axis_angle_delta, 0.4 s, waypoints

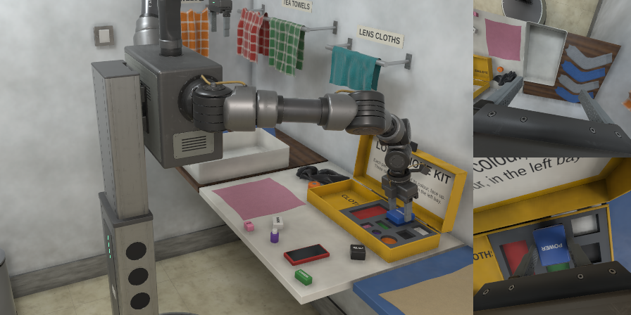R 672 -328 857, 21 1 -98, 2 -100 0, 56. L 398 455 1318, 0 0 -100, 0 100 0, 110. Base. Camera -403 -1389 1648, 39 83 -39, 90 -43 1

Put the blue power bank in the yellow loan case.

right position: 0.0 0.0 -0.2; gripper: 5.1
left position: 0.0 0.1 0.0
base: 0.0 0.0 0.0
